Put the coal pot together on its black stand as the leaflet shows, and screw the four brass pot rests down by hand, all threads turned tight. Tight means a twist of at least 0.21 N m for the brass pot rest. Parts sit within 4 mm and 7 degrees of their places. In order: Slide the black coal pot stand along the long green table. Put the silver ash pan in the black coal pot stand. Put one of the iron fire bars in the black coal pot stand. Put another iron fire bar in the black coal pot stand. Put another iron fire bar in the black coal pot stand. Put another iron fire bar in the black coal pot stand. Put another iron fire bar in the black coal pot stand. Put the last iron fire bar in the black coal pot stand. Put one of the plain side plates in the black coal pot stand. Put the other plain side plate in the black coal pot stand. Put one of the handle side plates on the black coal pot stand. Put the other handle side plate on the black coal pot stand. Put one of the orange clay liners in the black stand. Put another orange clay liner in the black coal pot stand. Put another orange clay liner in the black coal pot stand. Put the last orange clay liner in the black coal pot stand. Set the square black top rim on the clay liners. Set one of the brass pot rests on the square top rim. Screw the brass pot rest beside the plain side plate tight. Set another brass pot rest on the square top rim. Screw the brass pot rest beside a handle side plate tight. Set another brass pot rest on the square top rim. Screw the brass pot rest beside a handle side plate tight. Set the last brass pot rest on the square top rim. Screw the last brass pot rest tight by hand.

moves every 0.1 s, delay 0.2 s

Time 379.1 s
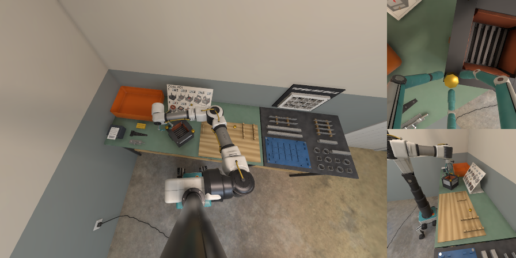C567 R442754361500600500549500413037t500475700i521513700m478513700e531669342

R499499499500435500500t500506500i495497500m505498500
R499499499500458500500t500501500i500499500m505498500
Rm504498500
Rt500503499i498497499m501499500
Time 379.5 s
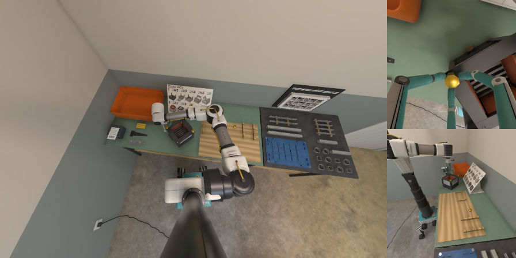C567 R442755361500600500595500469028t500480700i518512700m484510700e531667343

Rt500508498i490495497m506497498
Rt500511497i485492495m511494496
R500499499500504500500m512494496
R500499498500524500500
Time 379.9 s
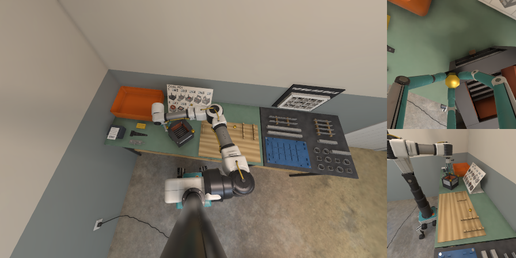C567 R442755361500600500597500475025t500482700i518511700m484509700e531667343

R500499498500548500500m512494495
R500499498500566500500t500510497i485494495m512493495e502508499
R500499498500574500500t500511496i483494495m512492495
R500499498500577499500t500512496i482494494m513492495
